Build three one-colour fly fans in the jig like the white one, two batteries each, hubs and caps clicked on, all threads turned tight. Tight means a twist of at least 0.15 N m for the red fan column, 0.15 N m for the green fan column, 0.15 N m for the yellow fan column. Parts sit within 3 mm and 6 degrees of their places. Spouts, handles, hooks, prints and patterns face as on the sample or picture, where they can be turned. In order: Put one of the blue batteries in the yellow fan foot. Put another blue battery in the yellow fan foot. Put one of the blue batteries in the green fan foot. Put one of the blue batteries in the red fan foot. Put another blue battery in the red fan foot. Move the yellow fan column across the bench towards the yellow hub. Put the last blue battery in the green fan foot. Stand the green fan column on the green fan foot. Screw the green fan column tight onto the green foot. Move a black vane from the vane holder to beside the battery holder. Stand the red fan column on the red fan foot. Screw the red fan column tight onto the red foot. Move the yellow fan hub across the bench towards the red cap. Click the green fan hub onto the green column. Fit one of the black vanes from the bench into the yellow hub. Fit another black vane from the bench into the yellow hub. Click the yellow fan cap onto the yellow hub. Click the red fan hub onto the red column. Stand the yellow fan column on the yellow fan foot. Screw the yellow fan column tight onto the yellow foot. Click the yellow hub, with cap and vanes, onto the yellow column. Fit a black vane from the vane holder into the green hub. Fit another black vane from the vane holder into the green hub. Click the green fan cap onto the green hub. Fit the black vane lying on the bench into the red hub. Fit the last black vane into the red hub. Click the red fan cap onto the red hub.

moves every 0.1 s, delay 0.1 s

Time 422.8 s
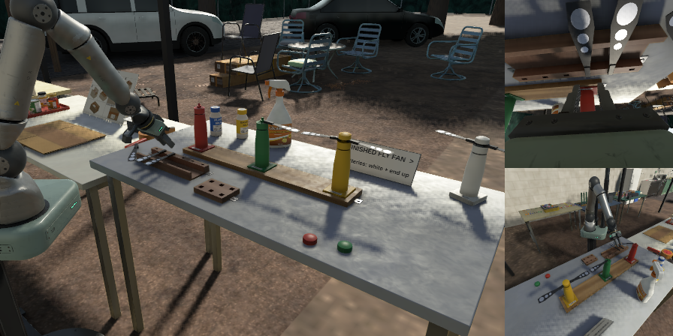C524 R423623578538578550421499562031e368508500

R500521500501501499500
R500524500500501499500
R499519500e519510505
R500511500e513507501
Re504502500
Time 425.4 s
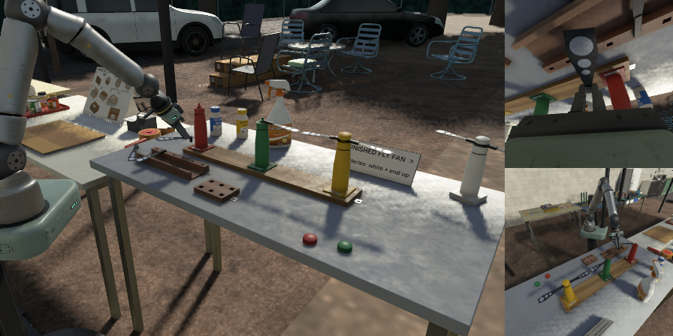C524 R442614574543585530449496586010e354510519

R532485492497519503500
R532485493497519502500
R532485494497519501500
R531485494497518500500
R531485494498518500500
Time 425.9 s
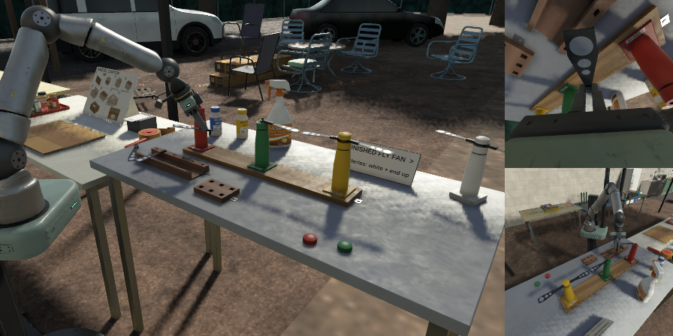C524 R459606571546588509482499598010e353519535

R532485494498519499500
R532485494498519498500
R531485494498518497500
R531484493498518496500
R531484494498518495500
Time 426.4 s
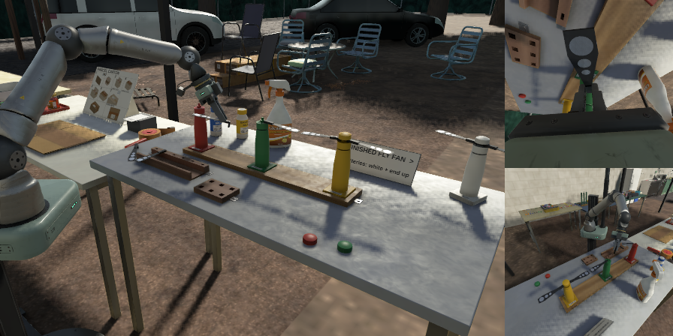C524 R476597568548587489518503598010e361531547

R531485495498518495500
R532484494498518494500
R532484494498517493500
R531484494498517493500
R527487495499514493500
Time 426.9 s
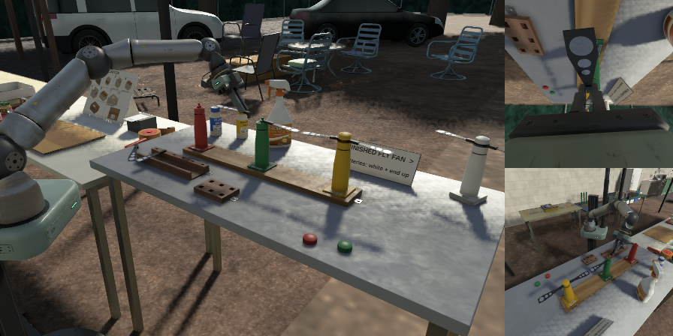C524 R493588565550581469550503586010e377547552

R520494496499510494500
R512497498499506496500
hold
R501499500500501500500
hold
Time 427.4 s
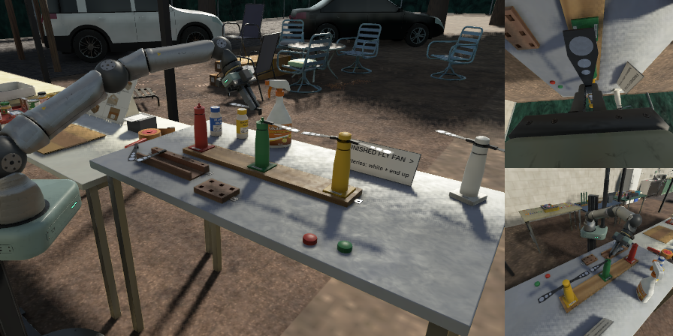C524 R501586563550577460562500578010e390556549

hold
R500501500
hold
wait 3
R500506500504500501500
R500511500507499502500
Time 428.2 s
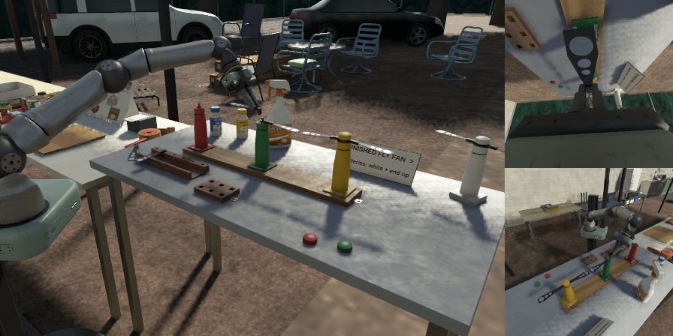C524 R501586563550577460562500578010e391557549

R499511499508499503500
R499509500507500503500
R500507499506500502500
R501505499504500501500
R501502498501500500500
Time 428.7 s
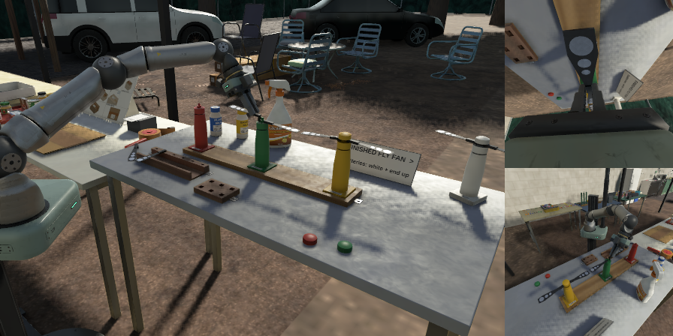C524 R501591563547583471562493578010e389553548

R501502497497500499500
R500504499493500498500
R500507501490500498500
R500509502491501498500
R499508502494500498500
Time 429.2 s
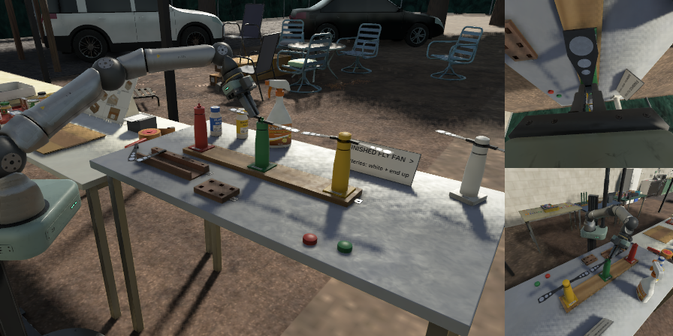C524 R501593563549580465561497579010e389556550

R499505501
R500501500499500499500
hold
hold
R500500500500500500540
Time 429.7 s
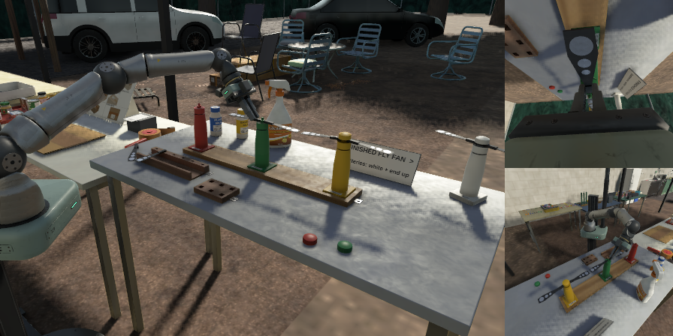C524 R501595563550577460562500579010e388558552

R500500500500500500540
R500500500500500500525
hold
hold
hold
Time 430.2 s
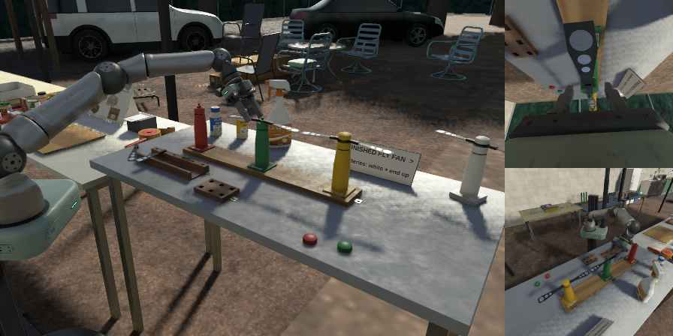C524 R501595563550577460562500579056e388558552

R500498500
R501485499
R502473495
R509475479500498500500
R516483464500496499500e501485491
R520487456500496498500
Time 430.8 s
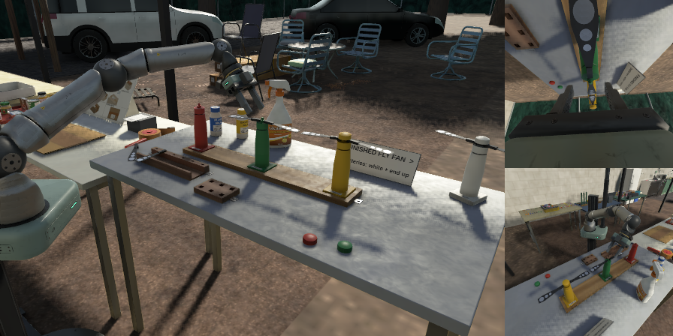C524 R502587560551577461561500579056e390555549

R521490455500495498500
R522496453500495499500
R521501453499495499500
R521507454499495498500
R520513456499496498500
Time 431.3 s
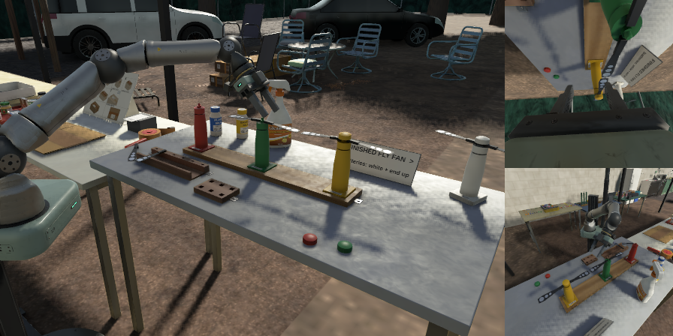C524 R514583534556575465553499585056e392547541

R520518457499496498500
R519521458500496498500e512500487
R518522458500496498500
R519523458499496498500
R520523458499496498500
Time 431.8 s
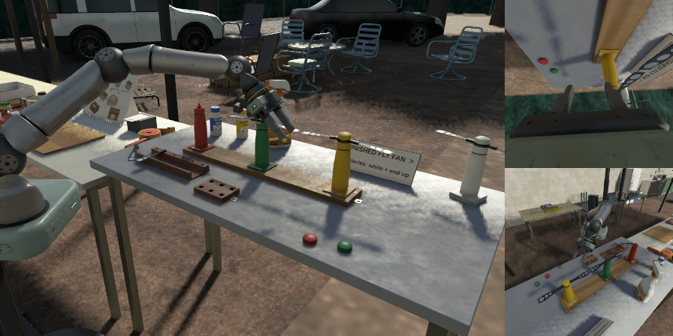C524 R525593511561573469546498589056e399546533

R519523458499496498500
R519523458499496498500
R519522458500496498500
R519522459499495498500
R518523459499496498500
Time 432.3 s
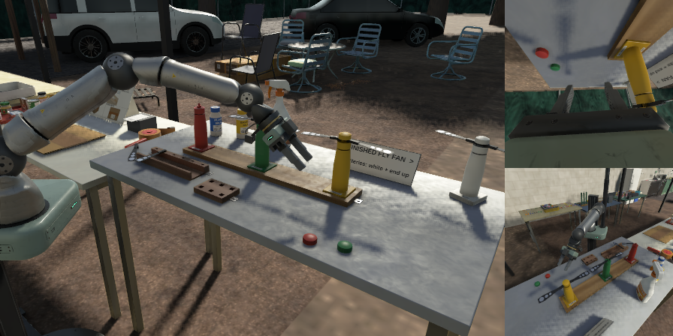C524 R536605487566570473539498592056e409548519

R518523459499496498500
R519523458499496498500
R519522458499496498500
R519523458499496498500
R518522459499496498500
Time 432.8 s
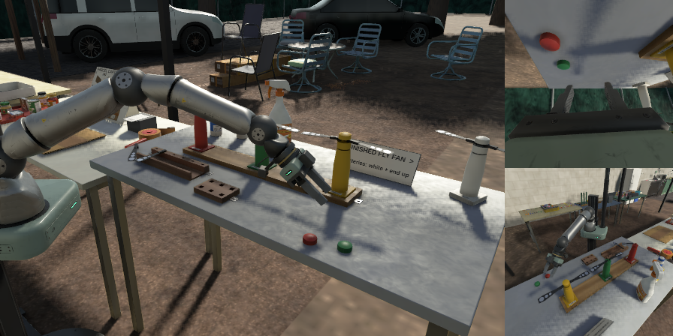C524 R546618465570567477532499595056e420555500

R518521461499496498500
R515517468499497498500
R510513476500498498500
R505506488
hold
